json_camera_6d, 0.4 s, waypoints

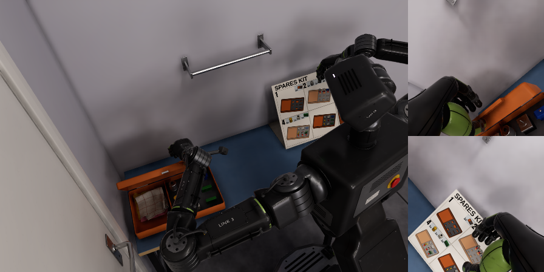R 490 -218 1300, 10 69 72, -58 -55 60, 46, tips 15 17 124, 21 77 125, 4 77 125, -12 78 122, -28 80 109. L -74 83 1225, -17 52 84, 35 83 -44, 19, tips 15 -29 125, 21 -64 126, 4 -64 126, -13 -64 121, -28 -66 109. Base. Camera 1152, -15 -70 -69
{"right": {"position": [0.490, -0.218, 1.300], "rotation": [-0.811, 0.473, -0.344, -0.577, -0.551, 0.603], "gripper": 0.046, "thumb": [0.015, 0.017, 0.124], "index": [0.021, 0.077, 0.125], "middle": [0.004, 0.077, 0.125], "ring": [-0.012, 0.078, 0.122], "little": [-0.028, 0.080, 0.109]}, "left": {"position": [-0.074, 0.083, 1.225], "rotation": [0.921, -0.214, 0.325, 0.348, 0.827, -0.441], "gripper": 0.019, "thumb": [0.015, -0.029, 0.125], "index": [0.021, -0.064, 0.126], "middle": [0.004, -0.064, 0.126], "ring": [-0.013, -0.064, 0.121], "little": [-0.028, -0.066, 0.109]}, "base": [0.000, 0.000, 0.000]}

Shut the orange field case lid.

{"right": {"position": [0.490, -0.218, 1.300], "rotation": [-0.811, 0.474, -0.344, -0.577, -0.550, 0.603], "gripper": 0.046, "thumb": [0.015, 0.016, 0.124], "index": [0.021, 0.077, 0.125], "middle": [0.004, 0.077, 0.125], "ring": [-0.012, 0.078, 0.122], "little": [-0.028, 0.080, 0.109]}, "left": {"position": [-0.063, 0.115, 1.218], "rotation": [0.909, -0.248, 0.335, 0.367, 0.856, -0.364], "gripper": 0.018, "thumb": [0.015, -0.030, 0.124], "index": [0.021, -0.063, 0.125], "middle": [0.004, -0.064, 0.125], "ring": [-0.013, -0.064, 0.121], "little": [-0.028, -0.067, 0.109]}, "base": [0.000, 0.000, 0.000]}
